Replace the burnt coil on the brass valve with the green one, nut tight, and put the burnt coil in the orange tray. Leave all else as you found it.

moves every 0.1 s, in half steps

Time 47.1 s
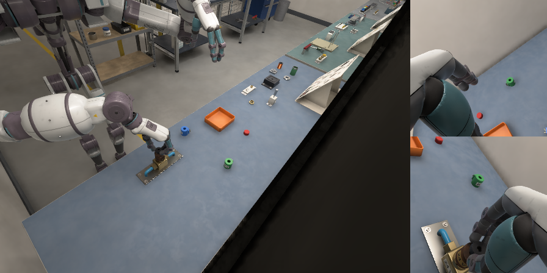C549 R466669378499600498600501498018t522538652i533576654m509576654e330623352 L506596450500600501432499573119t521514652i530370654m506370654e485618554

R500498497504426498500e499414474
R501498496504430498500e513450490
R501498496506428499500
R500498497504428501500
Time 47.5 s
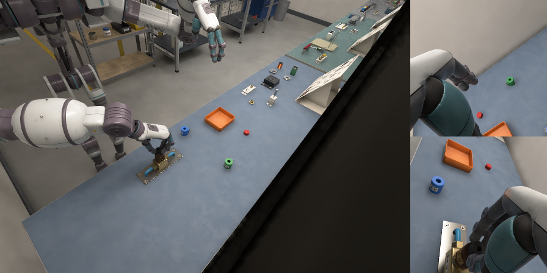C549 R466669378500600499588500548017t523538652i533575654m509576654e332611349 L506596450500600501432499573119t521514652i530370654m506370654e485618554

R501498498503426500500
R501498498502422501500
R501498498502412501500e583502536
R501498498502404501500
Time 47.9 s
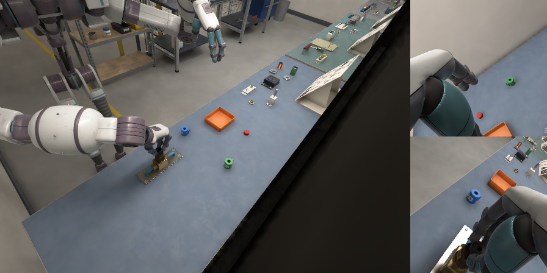C549 R466669378501600500547500588017t523538652i533576654m509576654e344614355 L506596450500600501432499573119t521514652i530370654m506370654e485618553

R503498500502396501500
R503500500499388502500e631468573
R503500500499382502500t498507498m499496499
R502498501498384503500
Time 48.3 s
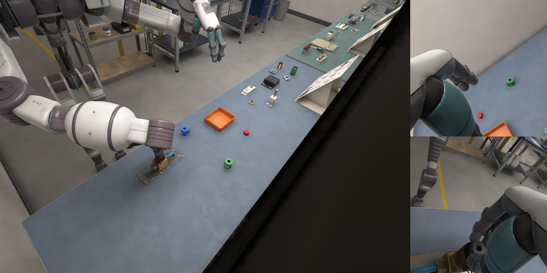C549 R467669377502600501470500595017t523539652i533576655m509576654e367610368 L506596450500600501432499573119t521514652i530370654m506370654e485618553

R502498501499418504500i499494498
R502498501498462503500
Rt498508498
hold
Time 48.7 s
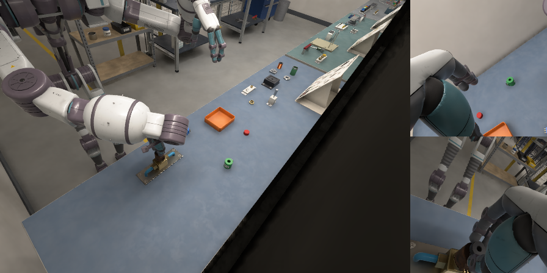C549 R467669377501600501446500584017t522538652i533576654m508576654e378607376 L506596450500600501432499573119t521514652i530370654m506370654e485618553

Rt499507499i500495499m500497499
R502498501499502502500t500503500i500498500m500499500
R502498501499504502500t501500500i500501500m500500499
R500500500500506500500t501500500m500501500e496494495
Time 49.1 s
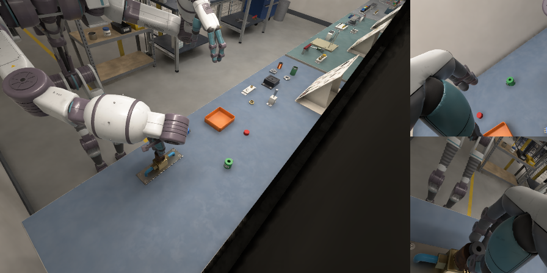C549 R467669377500600500448500585019t522537653i534577655m508576654e378607377 L506596450500600501432499573119t521514652i530370654m506370654e485618554

R500500500500512500500t500499500i499501500e491496488
R500500500500540500500t500499499i500501500m500501500
R500502500500570500500t500498500i500502500m500502500
R498500496500596500500t500495500i500507500m500506500e401530429
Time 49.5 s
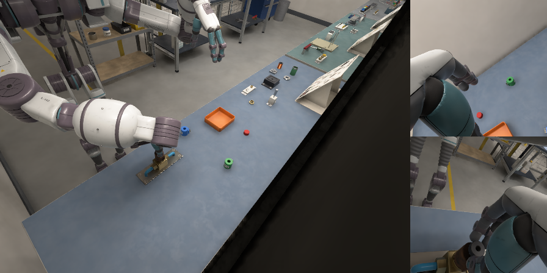C549 R467669378499600499480501598024t522535653i534579655m508578654e371609371 L506597450499600500432499573119t521514652i530370654m506370654e485618554

R496498495501612498500t500494500i500508499m500507500
R495498496501614498500i500505500e370526426
R497498500502608497500t500499500i500501500
R499496502501598496500e393492446
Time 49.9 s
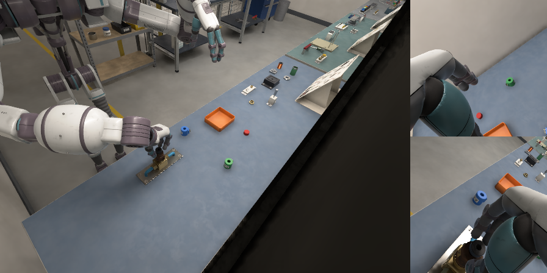C549 R467669377498600499554502584034t522530653i533585654m508584654e349613357 L506596450500600500432499573119t521514652i530370654m506370654e485618554

R499498502501588496500m501500500
R500498500501578496500e428474465
R499500502501574496500
R499500502501572496500e456484482
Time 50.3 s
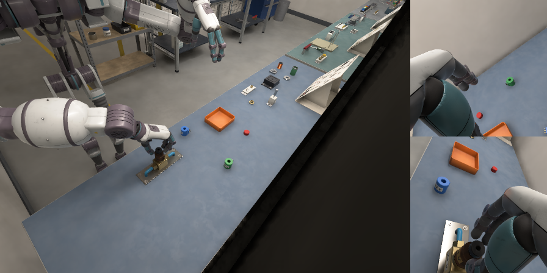C549 R466669377498600499591502542034t522530653i533585654m509584654e334608349 L506596450499600501432499573119t521514652i530370654m506370654e485618554

R499498502500570497500e465520493
R499500502500570497500e475560506
R500502503498574499500e487592520
R502500501498584499500e505618539
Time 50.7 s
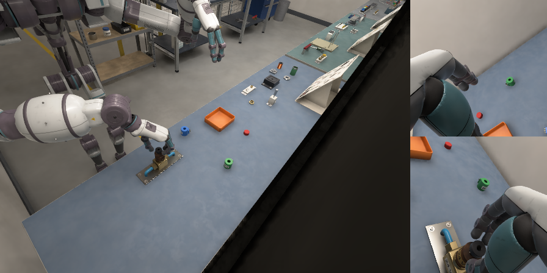C549 R466669378499600501600501492034t522530653i533585654m509584654e329617350 L506596450500600501432499573119t521514652i530370654m506370654e485618553

R502500501497594500500e527618553
R500502500497604500500
R502498501494610501500
R503496502494590501500
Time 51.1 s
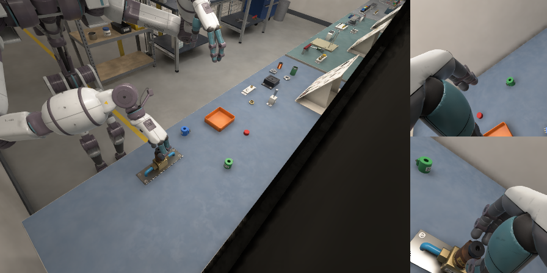C549 R466669378501600502569501428034t522530653i533585654m509584654e337635360 L506596450500600501432499573119t521514652i530370654m506370654e485618553

R503500502494548501500
hold
R498500499496502502500
hold
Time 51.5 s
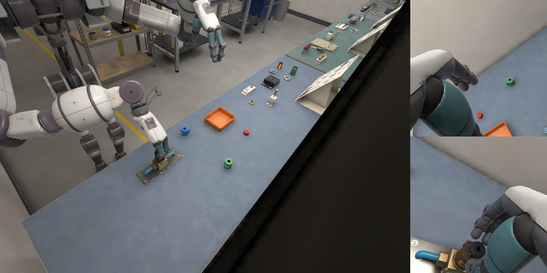C549 R467669378500600500559500420034t522530653i533585654m509584654e342637363 L506596450500600501432499573119t521514652i530370654m506370654e485618553

R500500500
Rt500502500i500497500m500497500
Rt500504500i500496500m500496500
R498500499500498500500i500496500m500496500
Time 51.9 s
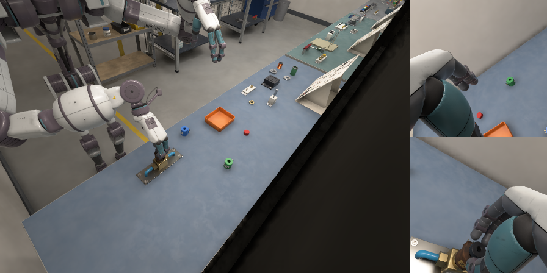C549 R467669378500600500560500420028t522533653i533581654m509581654e343637363 L506596450500600501432499573119t521514652i530370654m506370654e485618553

R498500499i500495500m500496500
R498500499500496500500t499503500i500496500m500496500
Ri500495500m500496500
R500500500500494500500t500503500i500495500m500496500
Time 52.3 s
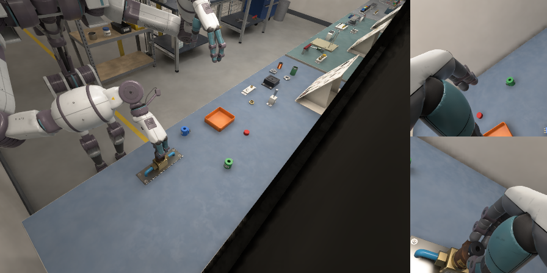C549 R467669378500600500561500421021t521536653i534577655m509577654e342636363 L506596450500600501432499573119t521514652i530370654m506370654e485618553

R502500501500490500500t500500501i500501500m500496500
R500500500500468500500t500501500i500499499m499500500
R500500500502438501500t500506499i499497499m499499499e453482472
R498500499503414500500t501508498i499495499m500498499
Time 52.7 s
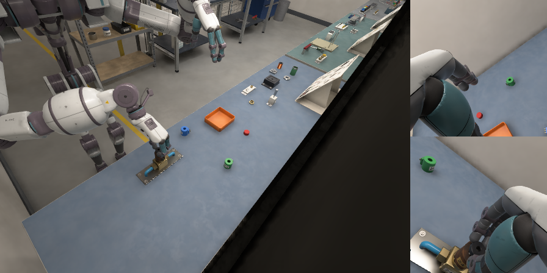C549 R467669378499600499583500444019t522537653i533576655m508576654e337635360 L506596450499600501432499573119t521514652i530370654m506370654e485618553

R498500499503404500500t501508498m500497499e445462463
R498500499504404498500t500509498i500495499m500496499e458422453
R501498498504412498500i499494498m500496498e476394452
R500498497504422498500t501509498e492400464
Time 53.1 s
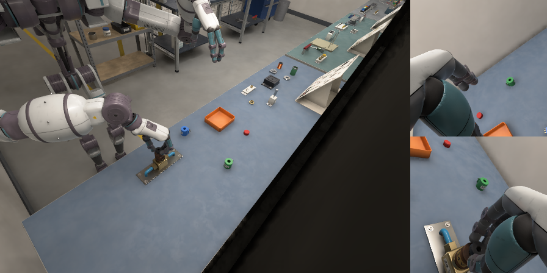C549 R467669378499600498600501505018t521537653i534575654m509575654e330620351 L506596450500600501432499573119t521514652i530370654m506370654e485618553

R500500497504428498500m500496498e506430482
R500498497504430498500
R500498497503428500500
R500500497504426501500e544512518
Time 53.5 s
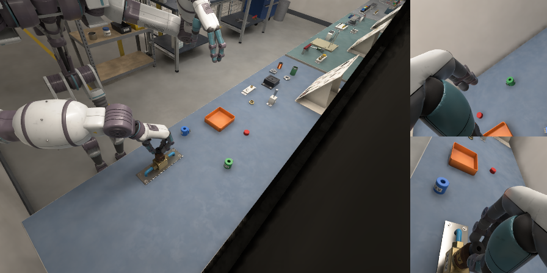C549 R466669378500600499585500553018t522538653i533576654m509576654e333613350 L506596450500600501432499573119t521514652i530370654m506370654e485618554

R501500498503424502500
R501500498502418501500
R501500498502410501500
R501500498502400501500e608488550
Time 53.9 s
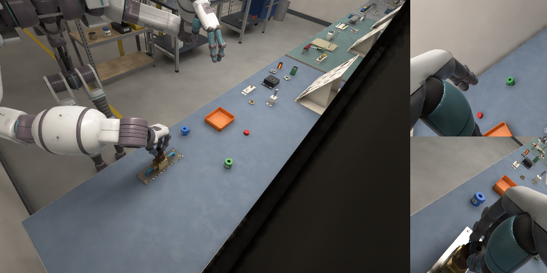C549 R466669377501600500539500592017t522538653i533576654m509576654e346615356 L506596450500600501432499573119t521514652i530370654m506370654e485618553

R501500498500390503500
R503500500499384502500
R502500501498382503500t499508497i499493498e631458588
R500500500498398503500
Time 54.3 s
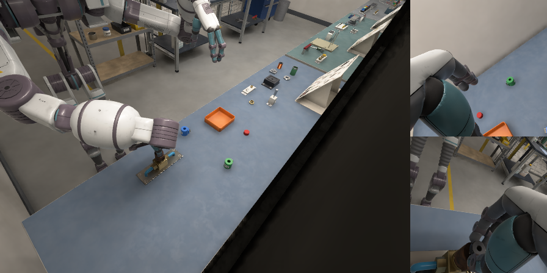C549 R467669377502600501461500592017t521538653i534576654m509576654e370609370 L506596450500600501432499573119t521514652i530370654m506370654e485618553

R500498500498442503500
R500500500498480503500
hold
hold
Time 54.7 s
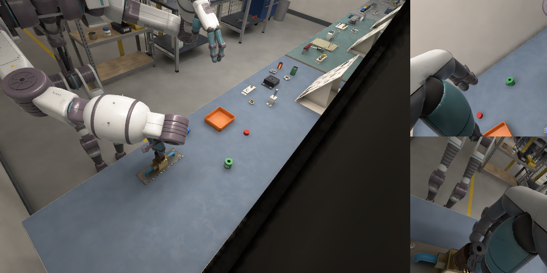C549 R467669377501600501446500584017t521538652i534576654m509576654e378607376 L506596450500600501432499573119t521514652i530370654m506370654e485618553

R500500500499502502500t500505499i500497499m500498499
R500498500499504502500t501501500i500499500m500499500
R500498500499508502500t501500500i500501500m500501500
R501500498500518500500t500499500
